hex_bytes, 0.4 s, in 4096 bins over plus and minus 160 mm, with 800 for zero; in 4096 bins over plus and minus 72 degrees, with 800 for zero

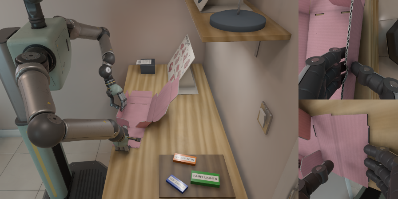R -155 864 898, 7 78 62, -14 62 -77, 49, tips 0 -33 145, 23 33 148, 0 34 148, -23 37 147. L -196 851 1154, 36 84 -41, -90 43 9, 0, tips 0 11 139, 23 -3 147, 0 -2 146, -23 0 145. Base. Camera 903, -2 57 82, 100 4 0

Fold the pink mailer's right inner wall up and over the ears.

7ED5DC70A800800800A1A8008008008007D97F48007E57F28007C77FB8047FF801800800800FFF800800800800800800800800800800800800800800800
